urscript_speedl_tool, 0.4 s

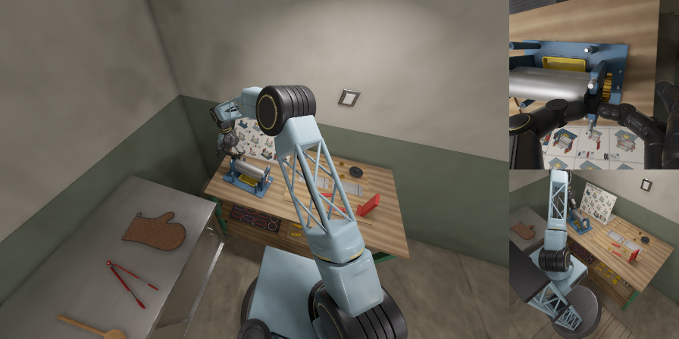R -112 743 680, 15 98 -10, -86 18 48, 14, tips 0 -22 158, 30 94 176, 0 15 160, -30 95 176. Base. Head 17 52. Camera 1774, 1 79 62, 100 -1 0

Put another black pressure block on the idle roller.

speedl(in_tool([0.000, 0.002, 0.020, 0.00, 0.00, 0.00]), a=5)
rq_move(254)
set_thumb([0.000, 0.000, 0.000])
set_index([0.000, 0.000, 0.000])
set_middle([0.000, 0.000, 0.000])
set_ring([0.000, 0.000, 0.000])
set_base([0.000, 0.000, 0.000])
set_head([0.00, 0.00])
